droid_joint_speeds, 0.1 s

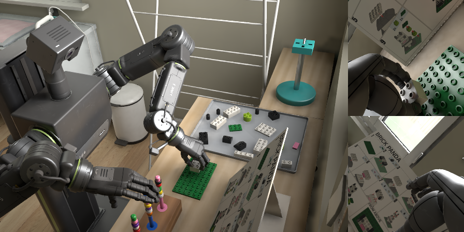R joints 147 78 -111 115 101 -61 17, 470 -281 286, 31 14 -94, 85 40 34, 81, tips 13 -10 103, 18 89 104, 3 90 105, -11 90 102, -24 88 86. L joints 122 21 -120 123 66 -76 102, 473 59 50, 7 19 -98, -100 -1 -7, 26, tips 13 -19 104, 20 -58 105, 6 -58 105, -8 -35 47, -18 -35 42. Torso joints 507. Base. Camera 771 -652 854, -36 70 -61, 91 40 -8

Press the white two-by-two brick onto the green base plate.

[0.01, -0.01, 0.01, -0.02, 0.01, -0.01, -0.01, 0.00, 0.000, 0.000, 0.000, 0.000, 0.000, 0.000, 0.000, 0.000, 0.000, 0.000, 0.000, 0.000, 0.000, 0.000, 0.000, -0.01, -0.08, -0.16, -0.03, -0.06, 0.13, 0.04, 0.85, 0.000, 0.000, 0.000, 0.000, 0.000, 0.000, 0.000, 0.000, 0.000, 0.000, 0.000, 0.000, 0.000, 0.000, 0.000, -0.007, 0.000, 0.000, 0.00]
